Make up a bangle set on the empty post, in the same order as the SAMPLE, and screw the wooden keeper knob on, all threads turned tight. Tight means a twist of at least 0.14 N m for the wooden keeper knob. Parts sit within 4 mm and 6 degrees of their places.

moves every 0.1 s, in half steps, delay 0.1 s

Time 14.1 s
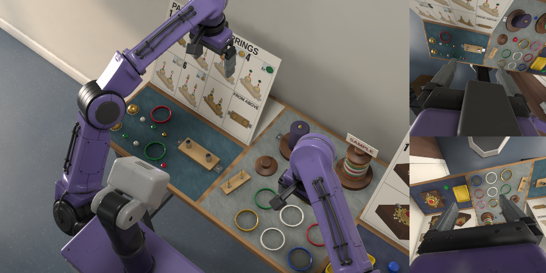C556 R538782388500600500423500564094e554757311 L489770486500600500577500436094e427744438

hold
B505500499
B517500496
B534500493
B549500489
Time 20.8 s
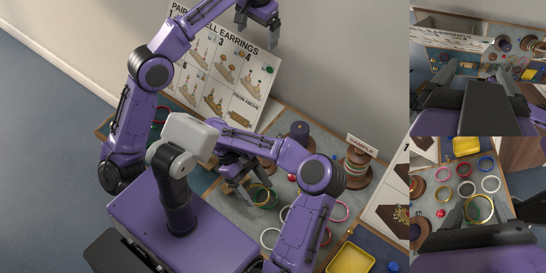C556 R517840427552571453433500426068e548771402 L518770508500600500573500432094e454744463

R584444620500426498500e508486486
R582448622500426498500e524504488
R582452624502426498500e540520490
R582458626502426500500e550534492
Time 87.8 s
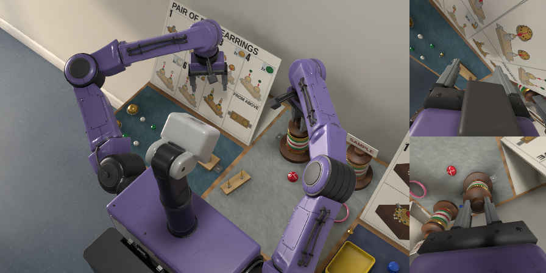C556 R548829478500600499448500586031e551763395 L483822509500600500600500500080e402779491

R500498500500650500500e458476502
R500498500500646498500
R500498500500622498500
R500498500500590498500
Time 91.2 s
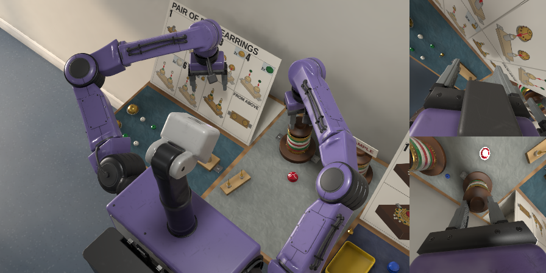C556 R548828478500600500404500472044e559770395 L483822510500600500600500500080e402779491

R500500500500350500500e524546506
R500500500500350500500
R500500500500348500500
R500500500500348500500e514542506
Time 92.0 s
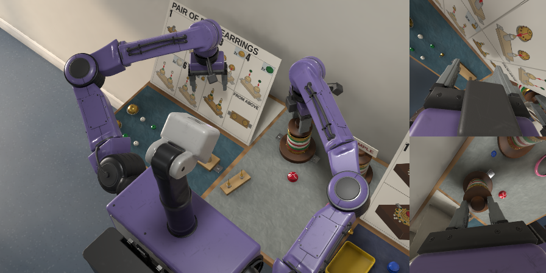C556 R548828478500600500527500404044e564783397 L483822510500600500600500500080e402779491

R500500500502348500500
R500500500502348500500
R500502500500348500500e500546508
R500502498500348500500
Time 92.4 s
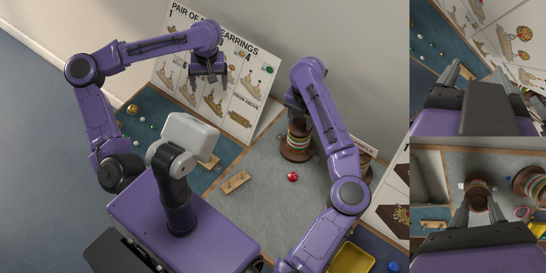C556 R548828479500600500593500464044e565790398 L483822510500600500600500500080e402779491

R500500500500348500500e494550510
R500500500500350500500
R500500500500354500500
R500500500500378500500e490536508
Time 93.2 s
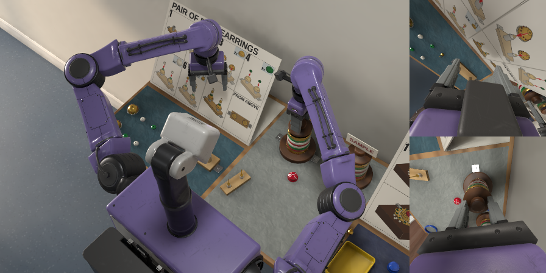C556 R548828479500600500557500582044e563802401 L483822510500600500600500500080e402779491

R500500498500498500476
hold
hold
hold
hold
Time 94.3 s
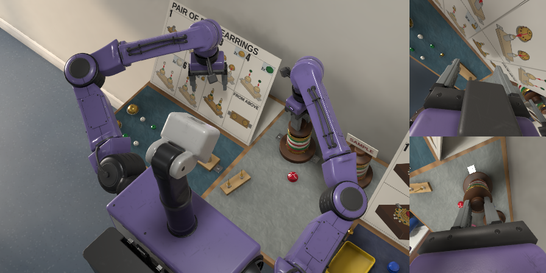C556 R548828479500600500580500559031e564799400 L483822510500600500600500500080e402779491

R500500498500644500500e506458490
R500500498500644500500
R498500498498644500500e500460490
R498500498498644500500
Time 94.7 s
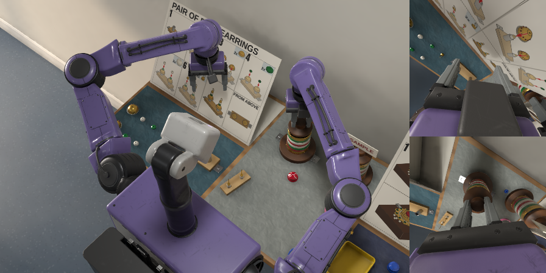C556 R548829479500600500600500496031e565793398 L483822510500600500600500500080e402779491

R498500498498646500500e496462492
R498500498500646500500
R498500498500646500500
R498500498500644500500e492460494
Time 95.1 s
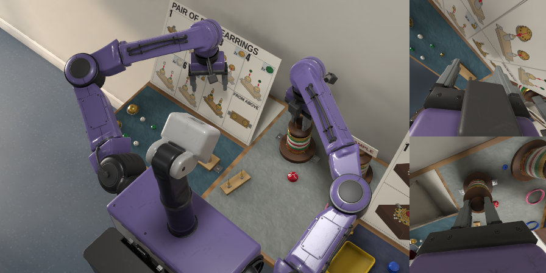C556 R548829479500600500560500420031e565786397 L484822510500600500600500500080e402779491

R498500498500644500500
R498500500500644500500
R496500500500644502500e484462496
R496498500500644500500
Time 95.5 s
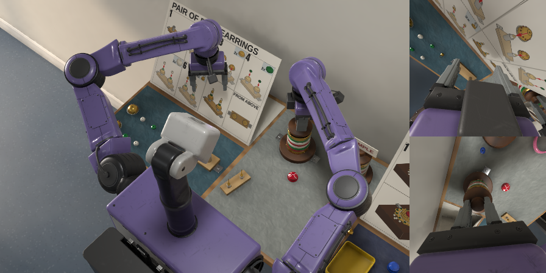C556 R549829478500600500495500400031e564780396 L483822509500600500600500500080e402779491

R498498500500642500500e482466496
R498498500500642500500
R498498500500642500500
R498498500500644500500e476466498
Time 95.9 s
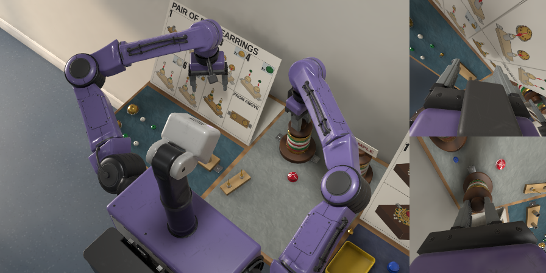C556 R548829478500600500420500440031e561774395 L484822509500600500600500500080e403779491

R498498502500644500500
R498498502500644500500
R498498502500642500500e472470500
R498498502502642500500
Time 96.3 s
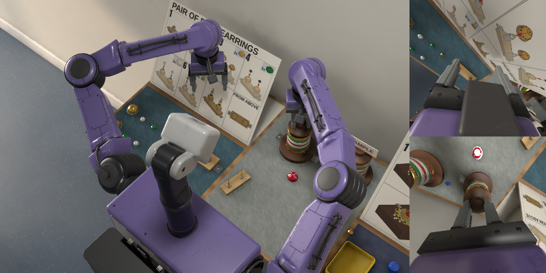C556 R548829478500600499401500515031e556768395 L483822509500600500600500500080e402779491

R500498502502642500500
R500498502502644500500
R500498502500644500500e464474502
R500498500500644500500
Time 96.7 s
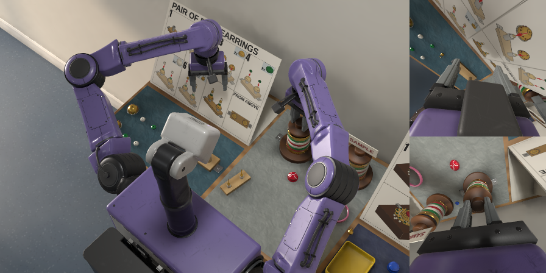C556 R548829478500600500440500580031e551763395 L483822509500600500600500500080e402779491

R500498500500638500500
R500498500500620500500
R500498500500600498500e474486502
R500498500500578498500
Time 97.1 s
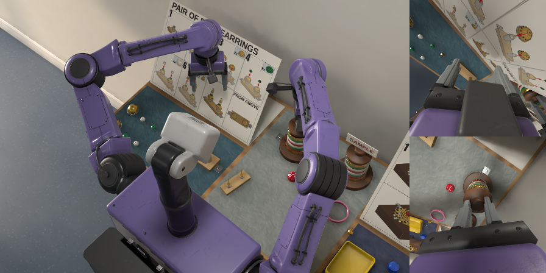C556 R548829478499600500512500599031e545760396 L483822510500600500600500500080e402779491

R500498500500566498500
R500498500500558500500
R500498500500554500500
R500498500500540500500
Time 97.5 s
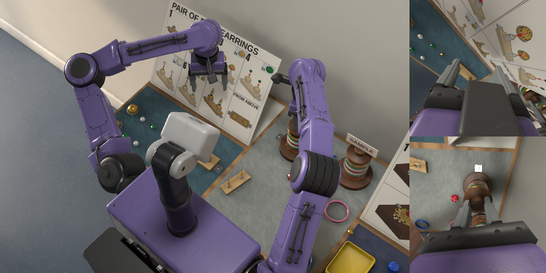C556 R548829479500600500549500587031e542758396 L483822510500600500600500500080e402779491

hold
hold
hold
hold
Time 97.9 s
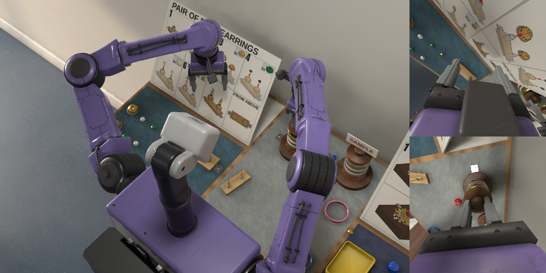C556 R548829479500600500563500578031e541758396 L483822510500600500600500500080e402779491

R500498498500502500519
hold
hold
hold
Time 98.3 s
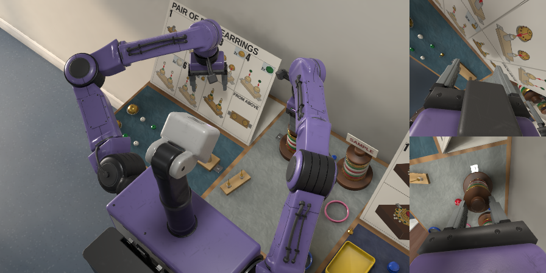C556 R548828479500600500564500577050e541758396 L483822510500600500600500500080e402779491

hold
hold
hold
R500500500
R500502500
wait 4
R494474474500500500540
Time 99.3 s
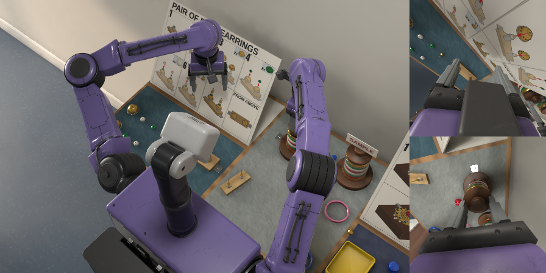C556 R548829478500600500564500577050e541758396 L483822510500600500600500500080e402779491

R486448448500500500540
R478422414500500500531
R470414392e494412394
R468414378e494416380
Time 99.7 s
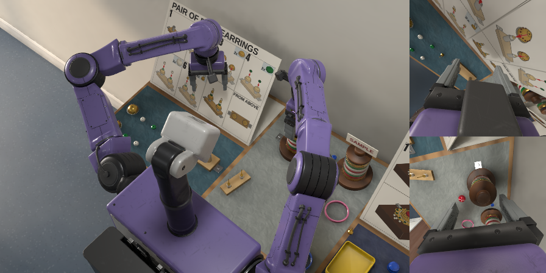C556 R547825475500600500564500577094e540751390 L483822510500600500600500500080e402779491

R466418374e492426374
R468428380
R472442394
R478462420
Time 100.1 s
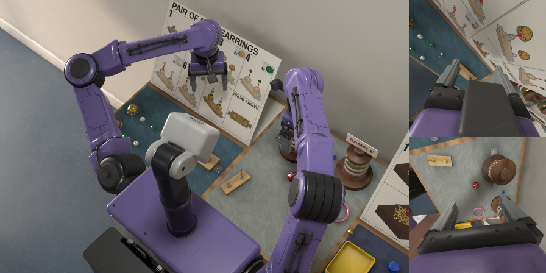C556 R542810454500600501564499577094e539738371 L483822510500600500600500500080e402779491

R486480446
R492492472
hold
hold
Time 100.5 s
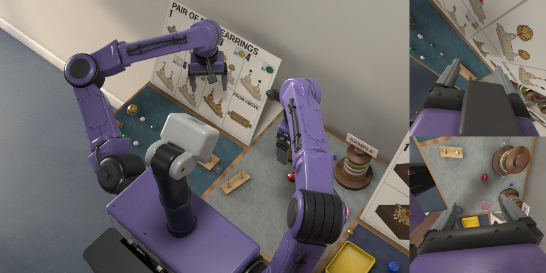C556 R539805443500600500564500577094e537734361 L483822509500600500600500500080e402779491

hold
hold
hold
hold
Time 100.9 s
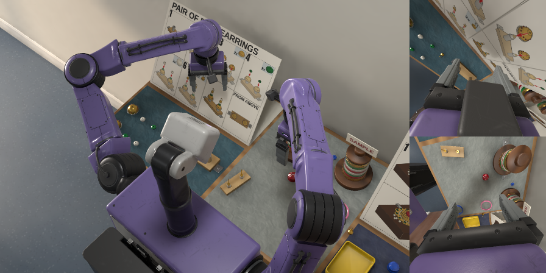C556 R539805443500600500564500577094e537734360 L483822509500600500600500500080e402779491

hold
hold
hold
hold
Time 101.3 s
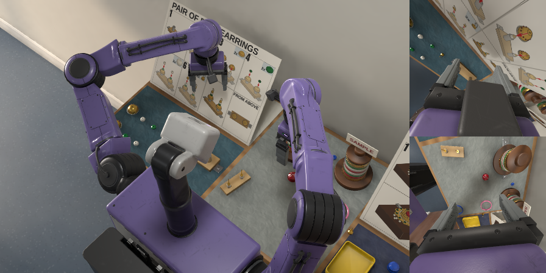C556 R539805443500600500564500577094e537734360 L483822510500600500600500500080e402779491

done
